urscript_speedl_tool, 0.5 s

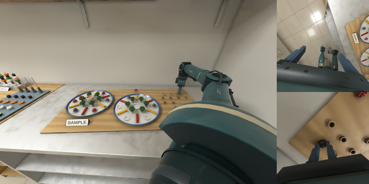R 334 394 643, 1 100 -1, -44 0 -90, 23. L -507 57 55, 0 100 0, 66 0 75, 110. Base. Head -49 32. Camera 425, 0 52 85, 100 0 0

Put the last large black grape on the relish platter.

speedl(in_tool([-0.001, 0.003, -0.039, 0.00, 0.00, -0.02]), a=5) # right
rq_move(211) # right
speedl(in_tool([0.000, 0.000, 0.000, 0.00, 0.00, 0.00]), a=5) # left
rq_move(0) # left
set_base([0.000, 0.000, 0.000])
set_head([0.00, 0.00])
